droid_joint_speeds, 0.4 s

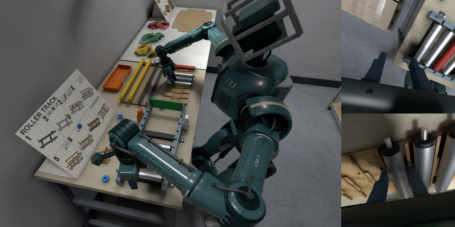R joints 71 81 -87 102 -85 93 32, 312 -428 40, -37 8 -93, -19 -98 0, 37. L joints 110 64 -97 99 101 -100 35, 448 344 232, 0 0 -100, 0 -100 0, 45. Torso joints 380. Base. Camera 338 681 843, 0 -71 -70, -100 0 0

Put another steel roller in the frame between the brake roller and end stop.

[-0.03, 0.00, -0.02, 0.01, -0.01, -0.04, 0.00, 0.84, 0.00, 0.00, 0.00, 0.00, 0.00, 0.00, 0.00, 0.59, 0.000, 0.000, 0.000, 0.000]
